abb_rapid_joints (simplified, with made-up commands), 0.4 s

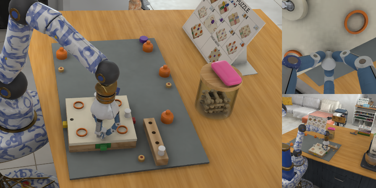R joints 33 8 -15 107 2 65 21, 326 -284 84, -1 0 -100, 35 -94 -1, 14, tips 0 -16 146, 12 7 146, -12 7 146. Torso joints 432. Base. Camera 17 -1304 1152, 30 71 -64, 94 -32 9
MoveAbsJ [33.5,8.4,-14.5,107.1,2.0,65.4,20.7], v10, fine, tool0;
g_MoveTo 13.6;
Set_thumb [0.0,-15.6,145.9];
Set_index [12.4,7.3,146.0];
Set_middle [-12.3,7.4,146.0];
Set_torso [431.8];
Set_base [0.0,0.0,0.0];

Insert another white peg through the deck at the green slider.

MoveAbsJ [33.5,8.9,-14.6,108.3,2.2,63.6,20.6], v30, fine, tool0;
g_MoveTo 0.2;
Set_thumb [0.0,-3.5,139.6];
Set_index [-2.9,-1.5,136.8];
Set_middle [3.0,-1.4,136.9];
Set_base [0.2,0.2,0.0];
